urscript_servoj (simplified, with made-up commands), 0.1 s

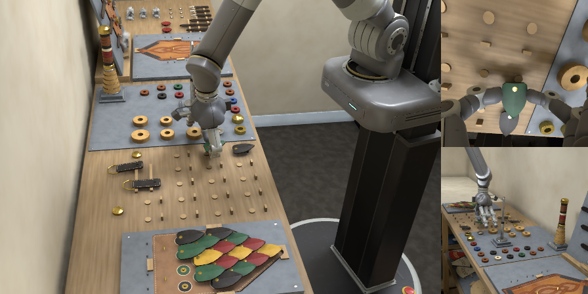R joints -12 41 -29 122 23 32 46, 474 -123 36, -6 -7 -100, -7 -99 7, 34, tips 0 -30 158, 30 117 163, 0 27 160, -30 119 162. Torso joints 830. Base. Camera 864 953 861, -30 -75 -59, -93 36 2
servoj([-0.2111, 0.7125, -0.5062, 2.1268, 0.4024, 0.5573, 0.8061])
rq_move(198)
set_thumb([0.000, -0.030, 0.158])
set_index([0.030, 0.117, 0.163])
set_middle([0.000, 0.027, 0.160])
set_ring([-0.030, 0.119, 0.162])
set_torso([0.830])
set_base([0.000, 0.000, 0.0000])

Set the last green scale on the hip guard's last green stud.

servoj([-0.3206, 0.6935, -0.5489, 2.0998, 0.3585, 0.6350, 0.8856])
rq_move(203)
set_thumb([0.000, -0.029, 0.157])
set_index([0.030, 0.115, 0.164])
set_middle([0.000, 0.026, 0.159])
set_ring([-0.030, 0.118, 0.162])
set_base([0.000, 0.000, -0.0006])
